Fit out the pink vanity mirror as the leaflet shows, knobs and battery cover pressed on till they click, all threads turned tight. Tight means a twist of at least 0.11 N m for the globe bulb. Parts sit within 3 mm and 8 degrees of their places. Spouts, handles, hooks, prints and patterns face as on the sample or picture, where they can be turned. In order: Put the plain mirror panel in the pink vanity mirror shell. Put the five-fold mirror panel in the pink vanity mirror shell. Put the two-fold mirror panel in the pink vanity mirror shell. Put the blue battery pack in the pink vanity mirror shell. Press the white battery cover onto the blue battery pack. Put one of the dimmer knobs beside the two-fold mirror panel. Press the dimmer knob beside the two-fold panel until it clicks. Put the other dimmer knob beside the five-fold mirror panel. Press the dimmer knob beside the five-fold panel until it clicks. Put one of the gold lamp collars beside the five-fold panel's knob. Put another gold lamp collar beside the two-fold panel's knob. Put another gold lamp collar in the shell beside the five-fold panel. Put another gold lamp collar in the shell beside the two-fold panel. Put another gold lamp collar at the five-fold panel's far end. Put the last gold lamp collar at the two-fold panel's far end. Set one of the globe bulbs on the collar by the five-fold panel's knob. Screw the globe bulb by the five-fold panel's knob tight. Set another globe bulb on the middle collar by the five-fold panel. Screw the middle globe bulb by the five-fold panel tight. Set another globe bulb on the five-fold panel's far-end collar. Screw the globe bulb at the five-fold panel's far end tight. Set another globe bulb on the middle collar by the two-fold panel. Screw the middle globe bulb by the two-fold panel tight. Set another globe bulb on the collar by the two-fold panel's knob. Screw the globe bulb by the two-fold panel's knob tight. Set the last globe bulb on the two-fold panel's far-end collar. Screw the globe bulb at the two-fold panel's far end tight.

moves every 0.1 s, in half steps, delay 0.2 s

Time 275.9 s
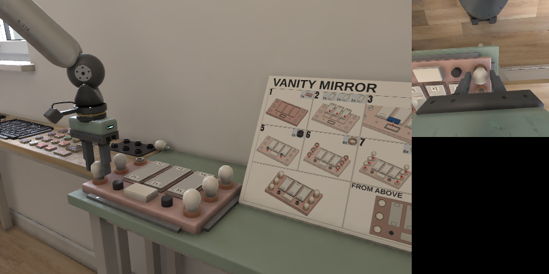C518 R433577417500600500414500551042e371456396

R500500500500494500500
R500500500500464500500
R500500500500432500500
R500500500500410500500
R500500500500396500500
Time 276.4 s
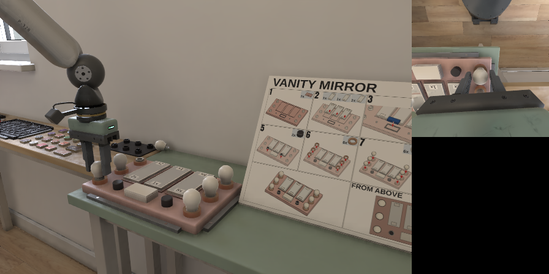C518 R433577417500600500406500533042e373454394

R500498500500392500500
R500498500500392500500
R500500500500390500500
R500500500500390500500e529488480
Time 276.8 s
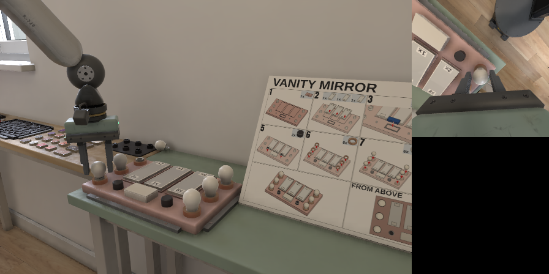C518 R433577417500600500410500457042e381449388

R500500500500392500500
R498500500500392500500
R500500500500392500500
R500500500500392500500
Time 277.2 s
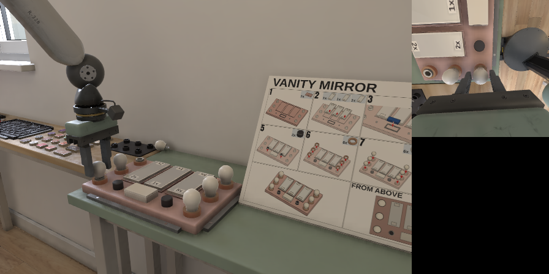C518 R433577417500600500471500404042e388447383

R500500500500392500500
R500500500500392500500
R500500500498392500500
R500500500498392500500e520500485
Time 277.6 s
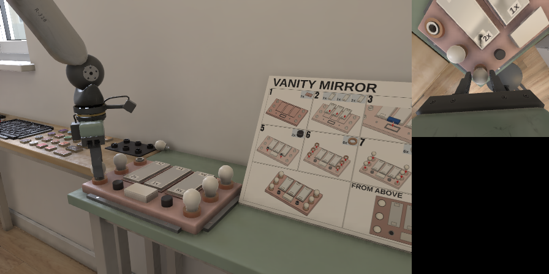C518 R433577417500600500551500414042e395445378

R500500500500392502500
R500500500500392502500
R500500500500392500500
R500500500500392500500
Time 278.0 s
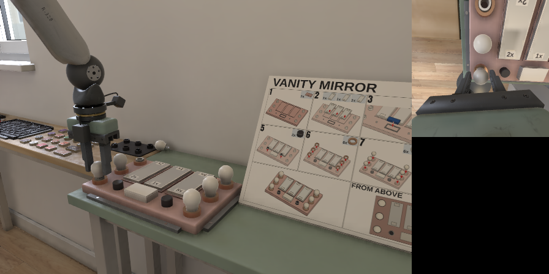C518 R433577417500600500598500479042e400445374

R500500498500392500500
R500500500500392500500e522500485
R500500500500392500500
R500500500500392500500
